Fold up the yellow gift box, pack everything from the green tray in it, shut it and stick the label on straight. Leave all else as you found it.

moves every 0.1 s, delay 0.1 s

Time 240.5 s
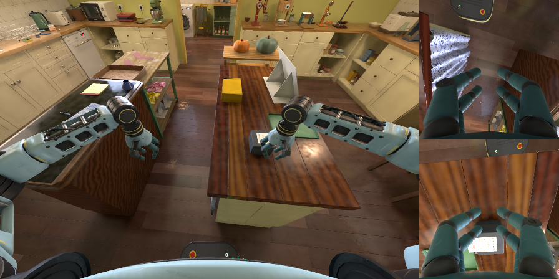C550 R566618331500600500402500517025t519479631i519521631m481521631r481479631e615555273 L439619331500600500402500483026t518521631i519479631m481479631r481521631e386566276 E500550

B493441538
B493438539
B493435541
B493434542
B493434542
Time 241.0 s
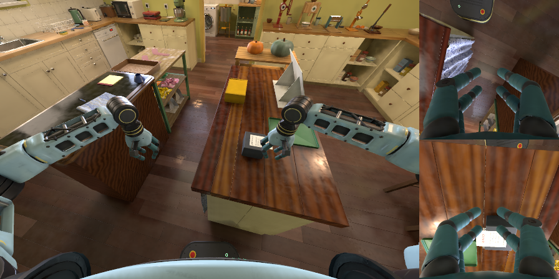C550 R566618331500600500402500517025t519479631i519521631m481521631r481479631e614555273 L438619332500600500402500483026t518521631i519479631m481479631r481521631e385566277 E500550

B493434542
B493435541
B493438539
B493441538
B494445536
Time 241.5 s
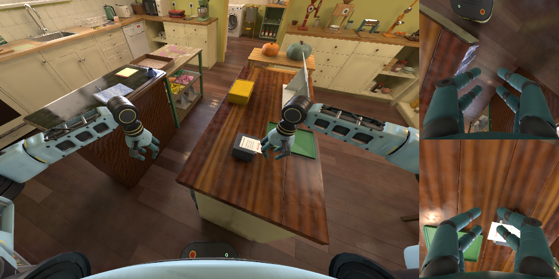C550 R566618331500600500402500517025t519479631i519521631m481521631r481479631e613555273 L438618332500600500402500483026t518521631i519479631m481479631r481521631e385566276 E500550

B494449533
B494454529
B495459525
B496466521
B496473518
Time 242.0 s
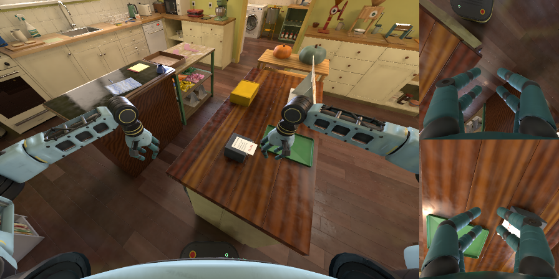C550 R566618331500600500401500517025t519479631i519521631m481521631r481479631e614555273 L438618332500600500402500483026t518521631i519479631m481479631r481521631e386566275 E500550

B497480514
B498486509
hold
hold
hold
